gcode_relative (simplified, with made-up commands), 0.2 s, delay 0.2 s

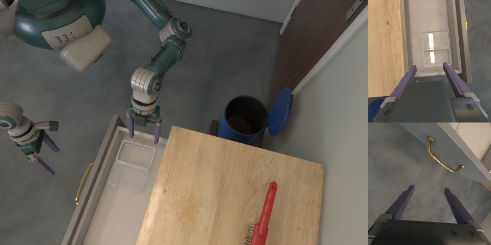R 318 -254 823, 34 -6 -94, 88 -32 34, 80. L 414 45 879, 25 -29 -92, -70 -71 4, 71. Camera 683 42 1643, -31 17 -94, 49 87 0

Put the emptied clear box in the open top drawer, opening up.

T2 G91 G1 X-0.6 Y0.3 Z1.3 A0.0 B0.0 C0.0 S79.5
